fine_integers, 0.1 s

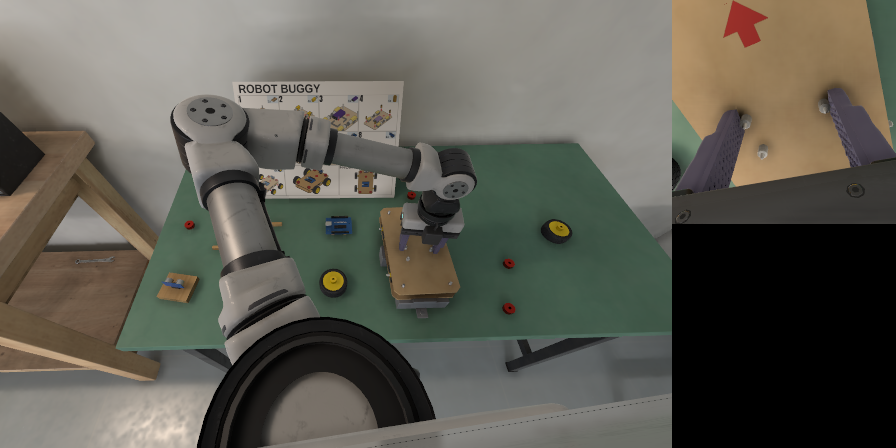R 553 -238 78, 0 0 -100, -23 -97 0, 64. Base. Head -7 54. Camera 242 -9 634, 58 -7 -81, -13 -99 0
55259,-23843,7831,-31205,3611,-6,6426,0,0,0,-1284,9484

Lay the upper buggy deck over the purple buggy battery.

55262,-23838,7735,-31213,3611,-1,7426,18,5,2,-1281,9483
